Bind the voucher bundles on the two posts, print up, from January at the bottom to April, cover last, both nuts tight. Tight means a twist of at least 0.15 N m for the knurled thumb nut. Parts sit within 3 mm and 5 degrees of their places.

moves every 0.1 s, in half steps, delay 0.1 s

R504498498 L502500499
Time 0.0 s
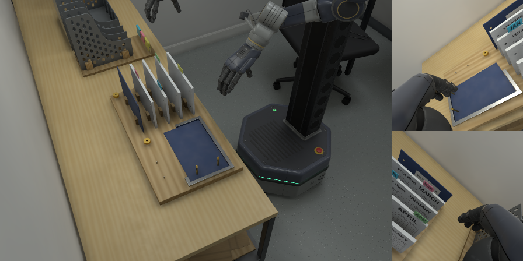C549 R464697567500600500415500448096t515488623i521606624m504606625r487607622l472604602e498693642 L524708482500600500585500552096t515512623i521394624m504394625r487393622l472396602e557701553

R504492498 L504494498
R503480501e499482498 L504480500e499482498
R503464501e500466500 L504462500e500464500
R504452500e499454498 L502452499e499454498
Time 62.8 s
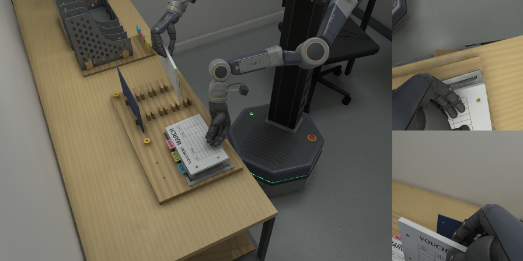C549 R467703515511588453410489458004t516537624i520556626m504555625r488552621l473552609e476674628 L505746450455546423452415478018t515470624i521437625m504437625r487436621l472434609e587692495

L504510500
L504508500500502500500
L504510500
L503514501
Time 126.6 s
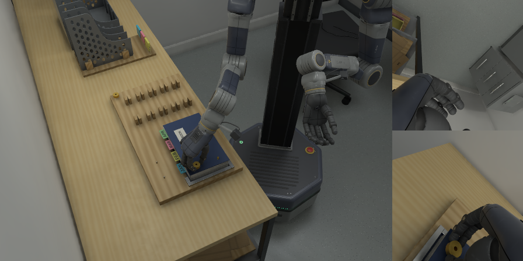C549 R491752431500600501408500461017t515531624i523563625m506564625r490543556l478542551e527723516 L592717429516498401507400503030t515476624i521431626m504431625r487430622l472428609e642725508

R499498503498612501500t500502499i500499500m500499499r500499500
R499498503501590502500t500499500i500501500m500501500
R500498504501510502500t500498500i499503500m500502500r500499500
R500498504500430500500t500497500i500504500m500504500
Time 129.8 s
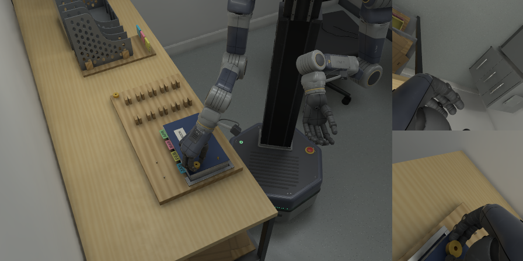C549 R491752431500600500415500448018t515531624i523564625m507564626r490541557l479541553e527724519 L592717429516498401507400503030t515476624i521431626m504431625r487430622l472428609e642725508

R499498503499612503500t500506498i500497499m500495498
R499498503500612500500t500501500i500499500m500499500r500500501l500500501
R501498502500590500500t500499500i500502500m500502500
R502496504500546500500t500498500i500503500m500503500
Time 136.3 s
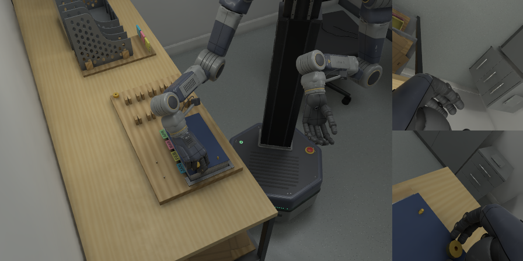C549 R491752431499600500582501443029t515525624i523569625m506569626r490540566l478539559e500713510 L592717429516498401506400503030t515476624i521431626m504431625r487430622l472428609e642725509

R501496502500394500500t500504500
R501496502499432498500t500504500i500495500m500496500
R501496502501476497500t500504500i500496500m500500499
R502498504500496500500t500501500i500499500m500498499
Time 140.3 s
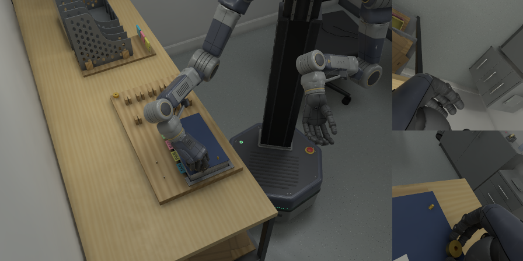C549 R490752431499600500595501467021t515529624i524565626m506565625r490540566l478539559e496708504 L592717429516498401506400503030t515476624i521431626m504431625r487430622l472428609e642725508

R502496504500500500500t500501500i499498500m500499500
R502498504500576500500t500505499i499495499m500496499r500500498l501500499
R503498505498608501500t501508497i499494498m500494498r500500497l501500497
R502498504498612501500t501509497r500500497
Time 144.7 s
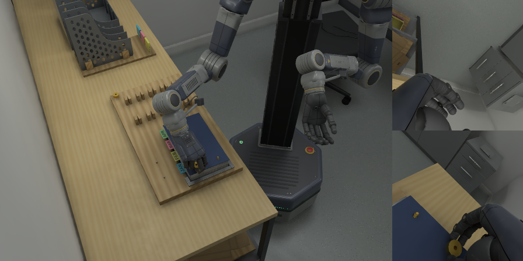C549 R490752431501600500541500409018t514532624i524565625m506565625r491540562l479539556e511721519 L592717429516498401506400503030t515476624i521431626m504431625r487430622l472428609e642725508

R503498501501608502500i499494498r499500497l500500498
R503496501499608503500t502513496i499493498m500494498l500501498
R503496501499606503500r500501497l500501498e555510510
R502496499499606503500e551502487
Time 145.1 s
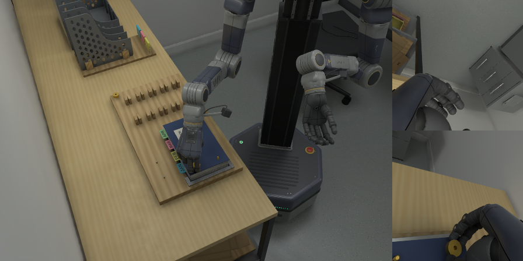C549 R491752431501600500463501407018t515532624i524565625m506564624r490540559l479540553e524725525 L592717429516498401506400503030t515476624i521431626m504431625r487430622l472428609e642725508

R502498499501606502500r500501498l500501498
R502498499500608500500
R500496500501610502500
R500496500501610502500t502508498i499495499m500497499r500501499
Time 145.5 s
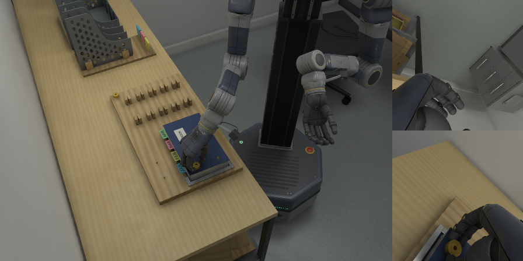C549 R491752431501600500407501463018t514532624i524565625m506564624r490541557l478541551e528723516 L592717429516498401507400503030t515476624i521431626m504431625r487430622l472428609e642725509

R500496500501612502500t500502500i500499500m500499500r500500501
R500496500501598502500t500499500i500501500m500501500r500500501l500500501
R501496502503556501500t501499500i500503500m500503500
Rt502498500i500504500m500504500
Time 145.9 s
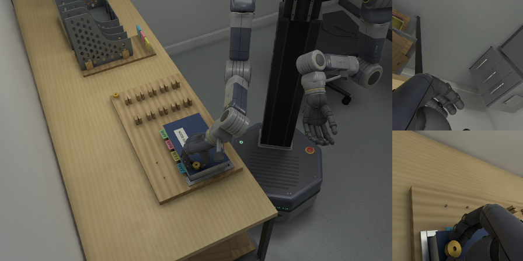C549 R491752431500600499404500527021t513529624i524566625m506565625r490541558l478541552e529717500 L592717428516498401507400503030t515476624i521431626m504431625r487430622l472428609e642725509

Rt501498500i500504500m500504500
R501498502500500500500t500498500i500501500m500502500
Rt500498500
Rt500497500i500501500r500498503l500500502
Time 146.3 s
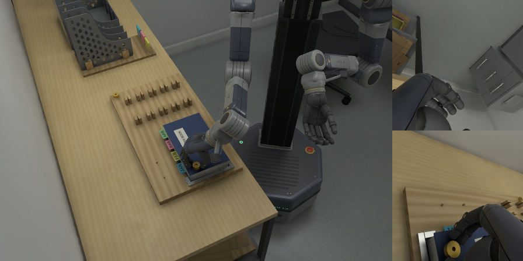C549 R491752431500600500404500528027t514527624i524569625m506569625r490542558l478541552e529716500 L592717429516498401507400503030t515476624i521431626m504431625r487430622l472428609e642725509

Ri500501500m500501500l501497503
R501498502500498500500t501498500r500499506l501498504
R499500503500470500500l500500502
R499500503500428500500l500500502
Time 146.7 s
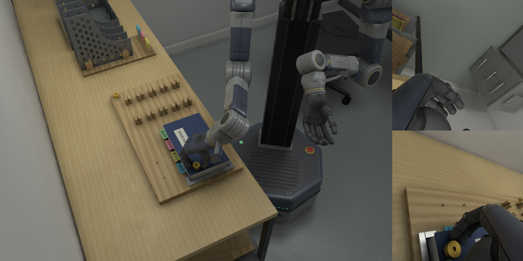C549 R491752430500600500402500519030t515524624i524569625m506569625r490540564l478539556e528717502 L592717428516498401506400503030t515476624i521431626m504431625r487430622l472428609e642725509

R500500504500404500500r500500502l501499502
R500498504500398500500r500500502l501499503
R500498504500398500500
R501498502500398500500
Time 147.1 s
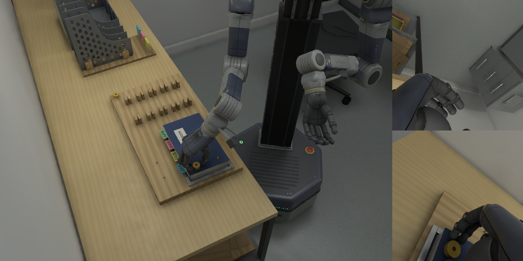C549 R491752431501600501415501448030t515524624i524569625m506570625r490540566l479539559e528724519 L592717429516498401507400503030t515476624i521431626m504431625r487430622l472428609e642725509

R499500503498400501500
R499500503498402501500
R499498503500402500500
R498498501500402500500
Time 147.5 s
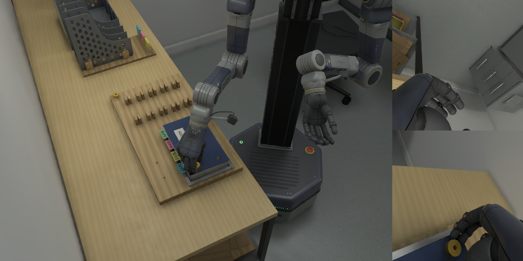C549 R491752431500600501473501404030t515524624i524569625m506570625r490540566l479539559e526724524 L592717429516498401506400503030t515476624i521431626m504431625r487430622l472428609e642725509

R498498501499400498500
R498500501499398498500
R500498500499398498500
R501498502500398500500
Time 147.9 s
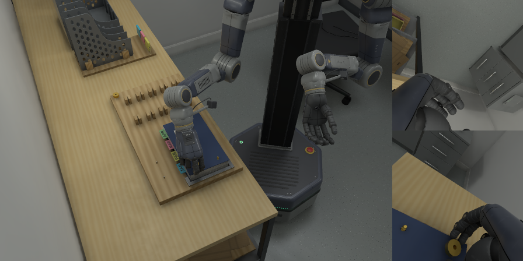C549 R490752431500600501546500411030t515524624i524569625m506570625r490540566l479539559e515720514 L592717429516498401506400503030t515476624i521431626m504431625r487430622l472428609e642725509

R501498502498396501500
R501498502500396500500
R501496502500422500500t500505500i500492500m500493500
R501496502499464498500i500490500m500490500
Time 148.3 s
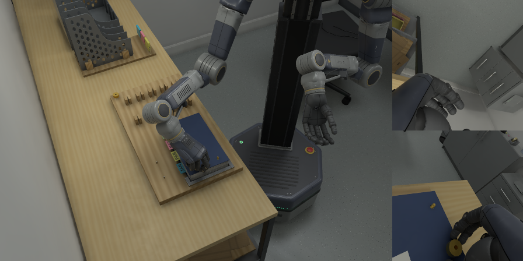C549 R490752431500600500593500462028t515525624i524568625m506568625r490540566l479539559e503710501 L592717429516498401506400503030t515476624i521431626m504431625r487430622l472428609e642725509

Rt500505500i500495500m500496500
R501498502501502502500t500504500i499502500m500503500
R499500503501526502500t500504500
R501500502500564500500t500502500i500499500m500499500
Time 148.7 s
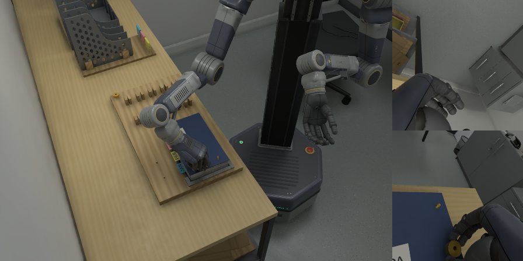C549 R490752431500600501591500459021t515531624i524567626m506567625r490540566l479539559e503710502 L592717429516498401506400503030t515476624i521431626m504431625r487430622l472428609e642725509

R502500504498590501500t500504499i500493499m500495499r500500499
R504498503499598503500t501508497i499490498m500493498r500500497l500500498
R504498503501598502500t502513496i498489497m500492497l501500497
R501498502500598500500r500500497
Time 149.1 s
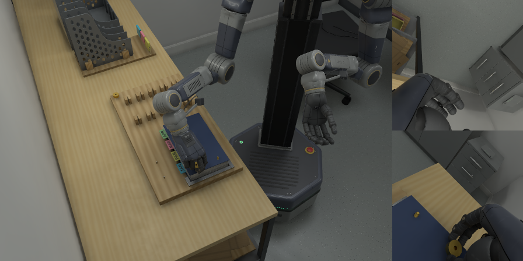C549 R491752431500600501544501410017t514532624i524564626m506565625r490540564l479539558e516721515 L592717429516498401507400503030t515476624i521431626m504431625r487430622l472428609e642725509

R499498503500598500500t503510497i498493498m500494498r500500497l501501497
R499498503500598500500r500500497
R499498503498588501500t503511497r500500497l500500498
R498498501498570501500t503513496i498491497m500493497r500500497l500500498
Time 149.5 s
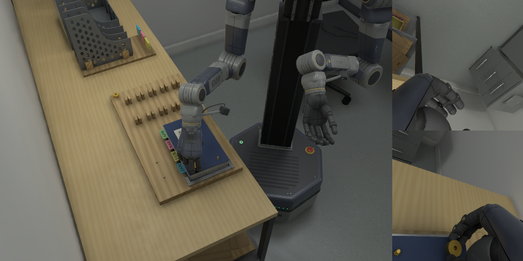C549 R491752431500600500475500403017t514532624i524564626m506565625r491540560l479540555e526724524 L592717429516498401507400503030t515476624i521431626m504431625r487430622l472428609e642725509

R498498501500556500500t503515495m499492497l500500498
R499498503500552500500t504515495r500501498l500501498
R499498503501554502500m499493498
R499498503503554501500t505515495r499501499l500501499
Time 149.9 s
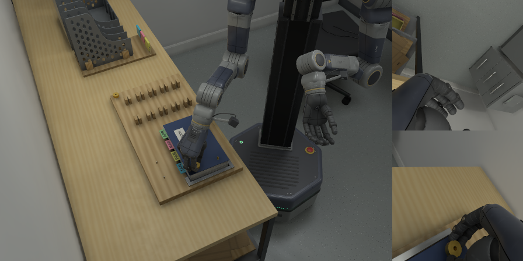C549 R491752431500600499439499421017t513532624i524563625m506564625r491540558l479540552e528725524 L592717429516498401507400503030t515476624i521431626m504431625r487430622l472428609e642725509

R497498504502554499500
R497498504502554499500t506515495r499501499l500501499
R497498504502542499500t503508498i499496499m500497499r500501500
R500498500500522500500t500501500i500499500m500502501r501500500l500499500
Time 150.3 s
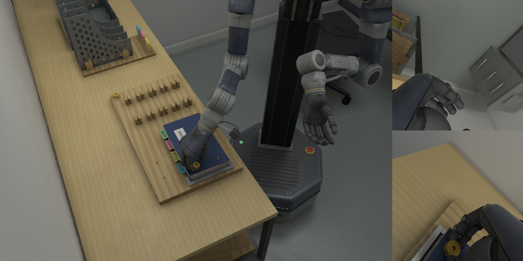C549 R491752431500600500415500448016t513531624i524564626m505561625r490541557l478541551e528724520 L592717429516498401506400503030t515476624i521431626m504431625r487430622l472428609e642725509

Rt500499500i500501500m500504501l500499501
R501498502502498499500t501498500i500503500m500505501
R501500502502496499500t501497500i500504500m500506500
Rt502495500i500505500r500499502l501500502
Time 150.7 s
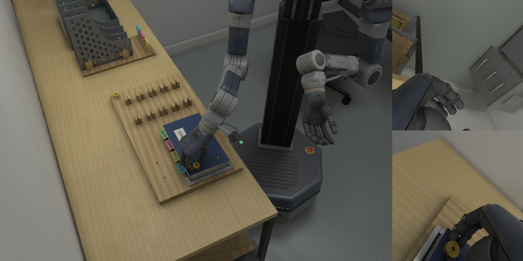C549 R490752431500600500414500449024t512528624i524567626m505567626r491541557l478540552e528724519 L592717429516498401506400503030t515476624i521431626m504431625r487430622l472428609e642725509

Rt502495500r499499504l501498503
Rt502497500m501501500l500499505
Rr499501505
Rt501505500i500494500m501495500r500500505l500500504
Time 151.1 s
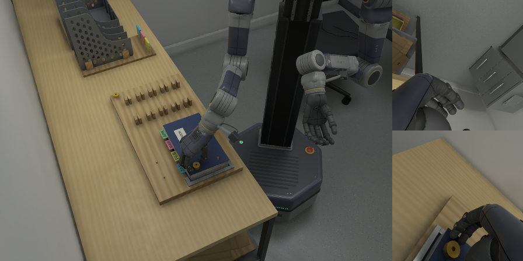C549 R491752431500600500414500449031t514524624i524570626m506569625r490540562l478539557e528724519 L592717429516498401506400503030t515476624i521431626m504431625r487430622l472428609e642725509

R504498503500502500500t501507500m500495500r500500504
Rt501505500i500493500m500495500
R503498501500502500500t500504500i499494500m500495500
R501498502500502500500t500499500i499497499m500499500
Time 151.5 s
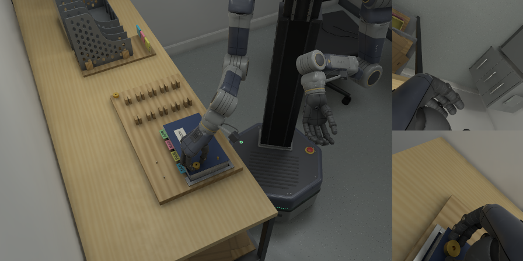C549 R491752431500600500413500450020t515529624i524564626m506563626r490540566l478539559e528724519 L592717429516498401506400503030t515476624i521431626m504431625r487430622l472428609e642725509

R501498502500504500500t500506498i499495498m500498498r500500499
R503498501500508500500t501513496i499493497m499495497r500500497l501500497
R504498503499516503500t502517495i499490497m499493497
R501498502499524503500r500500497
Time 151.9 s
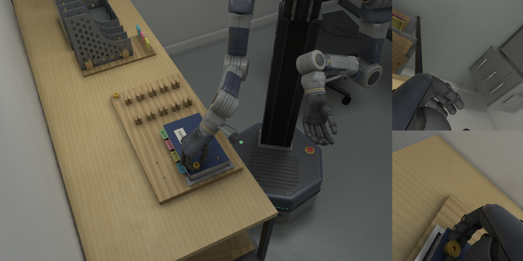C549 R491752431500600500410500456017t514531624i524564625m506562624r490540563l479539557e528723518 L592717429516498401506400503030t515476624i521431626m504431625r487430622l472428609e642725509

R501498502500526500500t502512497i498491498m500495499r500500497l501501497
R501496502500524500500i498492498
R501498502500520500500m500495498r500500497l500501498
R501498502500520500500t505513496i498491497m500493497r500501497l500500498
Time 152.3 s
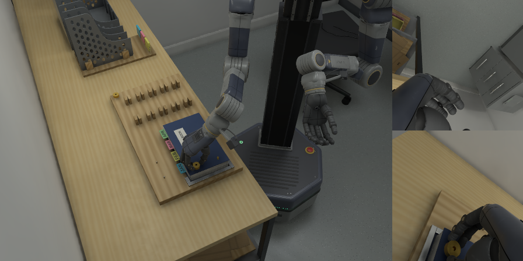C549 R491752431500600500404500473017t512531624i525563626m506563625r490540560l479540554e528722514 L592717429516498401506400503030t515476624i521431626m504431625r487430622l472428609e642725509

R502498504500520500500t506516495i498490497m500492497l500500498
R502498504500518500500t506518494i497489496r500501498l500501498
R501498502500518500500t507518494r500501498
R501498502500516500500t504509498i499494499m500497499r500500499
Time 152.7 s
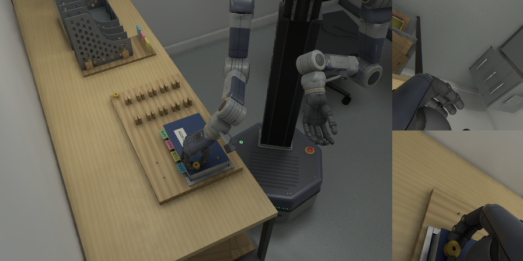C549 R491752431500600500401500487016t512532623i524563626m506561624r490541557l478541552e528721511 L592717429516498401506400503030t515476624i521431626m504431625r487430622l472428609e642725509

Rt500499500i501500500m500501500r500499501l500499501
Rt500498500i501501500m500502500
R500498500500498500500t501497500i500503500m500503500r500500501
Rt501497500i500504500m500504500
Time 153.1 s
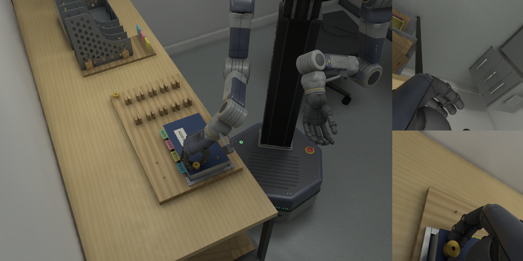C549 R491752431500600500401500490020t512529624i525565626m506563625r490540558l478540553e528721510 L592717429516498401506400503030t515476624i521431626m504431625r487430622l472428609e642725509

R501498502500498500500t502495500i499506499m500506500r500500502l501500502
Rr500500504l500500502
Rt502497501i499502500r500499503
Rr500500502l500500502
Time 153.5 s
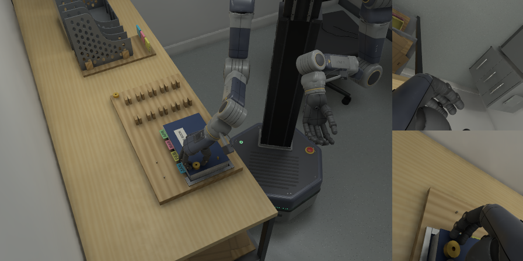C549 R491752431500600500401500489031t514524624i524570625m506569625r491540561l478540555e528721510 L592717429516498401506400503030t515476624i521431626m504431625r487430622l472428609e642725509

R501500502500478500500r500500502
R501500502499438498500t501500500m500501501
R500500504499410498500r500500502l500500502
R500498504500400500500r500500502
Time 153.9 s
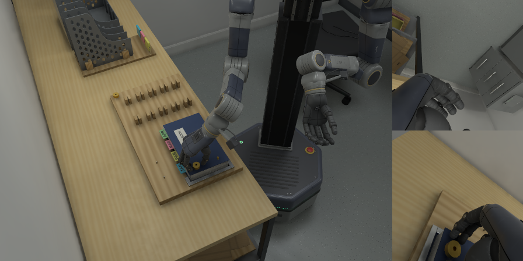C549 R491752431501600500413501451031t515524624i524570626m506570625r491540564l478540557e528724518 L592717429516498401506400503030t515476624i521431626m504431625r487430622l472428609e642725509

R499498503498400501500l500500502
R498498501498402501500r500500502
R498498501498424501500t500505500i500494500m500494500l501499502
R498498501498462501500
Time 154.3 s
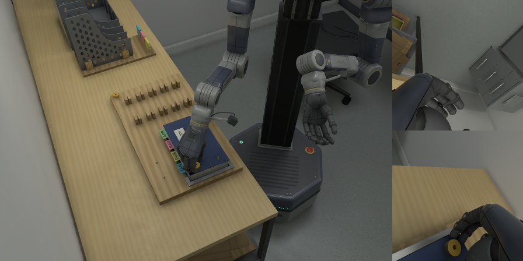C549 R491752431500600500463500407029t515525624i524569626m506569626r491540566l478539559e527725524 L592717429516498401506400503030t515476624i521431626m504431625r487430622l472428609e642725509

R501498502t500505500i500494500m500494500
R504498503499502498500t500505500i500496500m500494500
Rt500504500i499499500
R502500504500504500500t500500499i499496499m500498499
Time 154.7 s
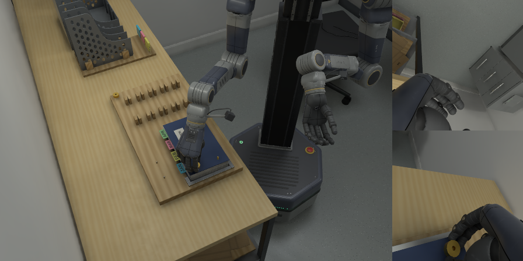C549 R490752431500600499466500406019t515530625i524565626m506563626r491540566l479539560e527725524 L592717429516498401506400503030t515476624i521431626m504431625r487430622l472428609e642725509

R502500504500510500500t501507498i499493498m500496497r499500499l500501499
R504500503500520500500t502514496i499489497m500492496r500500497l500500497
R504498503501528502500t502519494i498487496m500490496r500500497
R503498501500532500500r500500497l501500497
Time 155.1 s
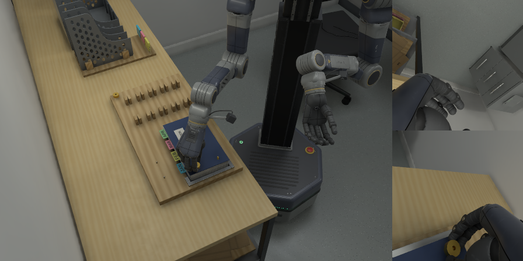C549 R491752431500600499454500411017t513531624i525564626m507562625r490540564l479539557e528725525 L592717429516498401506400503030t515476624i521431626m504431625r487430622l472428609e642725509

R501498502500534500500t504518494m499490496r500500497
R501498502500534500500t506518494r500500497l501501498
R501498502500532500500r500500497l500500498
R499498503502532499500
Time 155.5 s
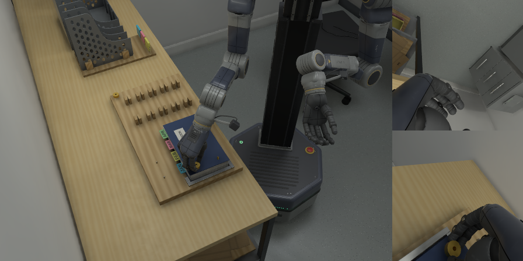C549 R491752431500600499434500425016t512531624i524562626m506562625r490540560l479540555e528725523 L592717429516498401507400503030t515476624i521431626m504431625r487430622l472428609e642725509

R499498503503534501500t507518494m500489495r500501497l500500498
R500498504501534502500
R502498504500532500500t509518494l500501498
R503498501499532498500i497488496m499493497r499501498
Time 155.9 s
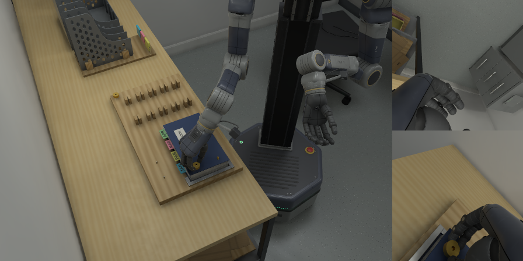C549 R490752431500600500417500444015t512532624i525563626m507560624r491541558l479540552e528724520 L592717429516498401506400503030t515476624i521431626m504431625r487430622l472428609e642725509

R504498500500530500500
R504496500500524500500
R504498498500520500500t510518494i497487496m500494498r500502499l500501499
R504498498500518500500
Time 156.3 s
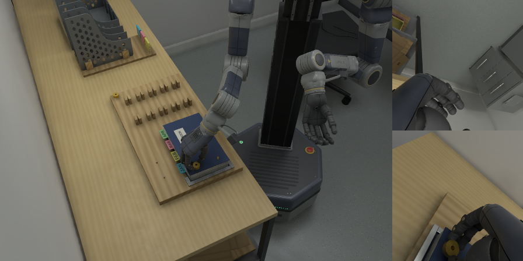C549 R490752431500600500408500461013t510532623i524563626m506558624r490542556l478541551e528723517 L592717429516498401506400503030t515476624i521431626m504431625r487430622l472428609e642725509

R504496498500518500500
R503496496500518500500t512518494i498486495m500498499
R503498496500514500500t506510498i499492498m500499500
R503498496498508501500t500501500i500499500m500501500
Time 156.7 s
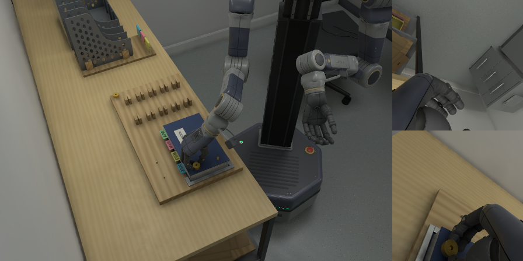C549 R490752432500600500404500473012t511533623i524563626m506556623r490543556l478541551e528722514 L592717429516498401506400503030t515476624i521431626m504431625r487430622l472428609e642725509

Rt500499500i500502500m500502500
R503498496500498500500t501497500i499503500m500503500
R504498498500496500500t502496500i499504500m500504500
Rt503493500i500506500m500509501r500499502l500499501
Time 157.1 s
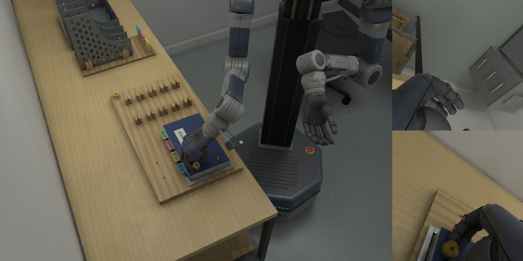C549 R491752431500600500404500473019t510529624i523566626m506559624r490543556l478541551e529722514 L592717429516498401506400503030t515476624i521431626m504431625r487430622l472428609e642725509

Rt504493500m500511501r500498504l500499503
Rt503496500i500502499m500509501r500499503l501497504
Rt502499501m500504501r500499506l501499505
R501488502t501498501i500501500m500503501
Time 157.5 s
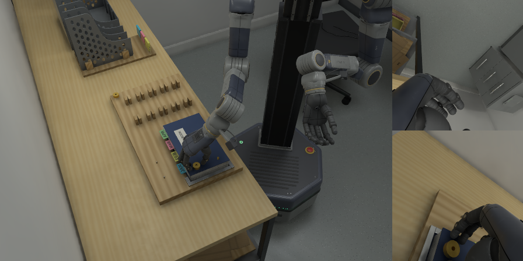C549 R491752431500600500404500473032t514523624i523570625m506570625r490541560l479539555e529722514 L592717429516498401506400503030t515476624i521431626m504431625r487430622l472428609e642725509

R501466502r500500504l501500503
R491454513500496500500r500500502l500500502
R469458539500488500500r500500502l500500502
R450472563499480498500
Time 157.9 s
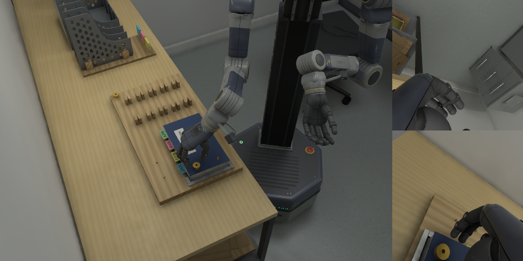C549 R488744434500600500405500469035t514522625i524572626m506572625r490541565l479539558e528723515 L592717428516498401507400503030t515476624i521431626m504431625r487430622l472428609e642725509

R438486580500476500500
R431496585500474500500
R431500585500472500500
R431500585500472500500
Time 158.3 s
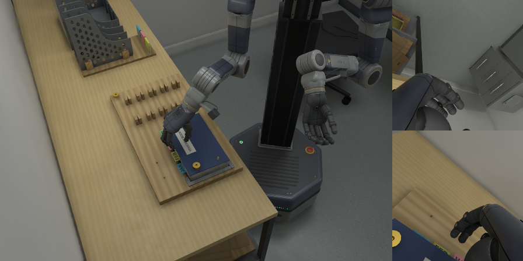C549 R473743452501600500413500451035t514522625i524572626m506572625r490541565l479539559e529725527 L592717429516498401506400503030t515476624i521431626m504431625r487430622l472428609e642725509

R431500585500474500500
R431500585501474502500
R434500586501472502500
R434500586500472500500
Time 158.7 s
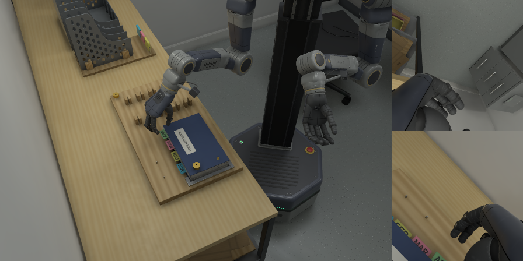C549 R458743470500600500424500435035t514522625i524572626m506572625r490541565l479539559e531726531 L592717429516498401506400503030t515476624i521431626m504431625r487430622l472428609e642725509

R431500585500472500500
R431500585501472502500
R433500584501472502500
R433500584500472500500
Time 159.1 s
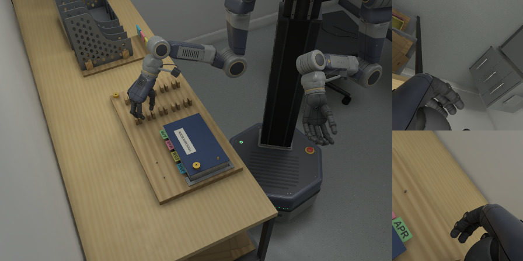C549 R442743488501600500439500421035t514522625i524572626m506572625r490541565l479539559e523725526 L592717429516498401506400503030t515476624i521431626m504431625r487430622l472428609e642725508

R431498585500472500500
R431498585501472502500
R434500586501474502500
R434500586503474501500
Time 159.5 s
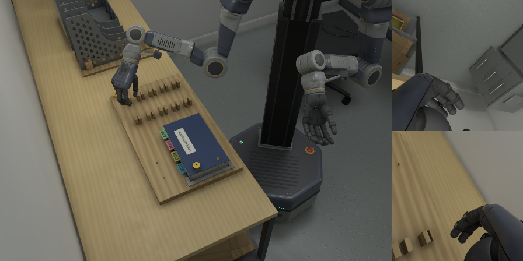C549 R427743506501600499457500410035t514522625i524572626m506572625r490541565l479539559e505719523 L592717429516498401506400503030t515476624i521431626m504431625r487430622l472428609e642725509

R433498584503472501500
R433500584500472500500
R435506583500474500500
R450518568501480502500
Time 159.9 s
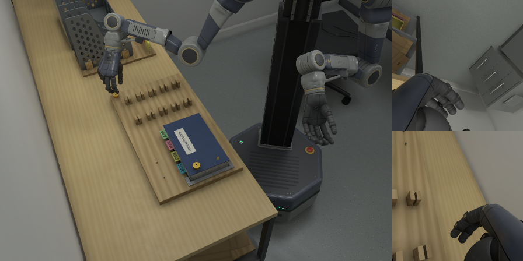C549 R412744524501600500476500403035t514522625i524572626m506572625r490541565l479539559e485708531 L592717429516498401506400503030t515476624i521431626m504431625r487430622l472428609e642725509

R474534539501488502500
R493536514
R499520503
R502504499
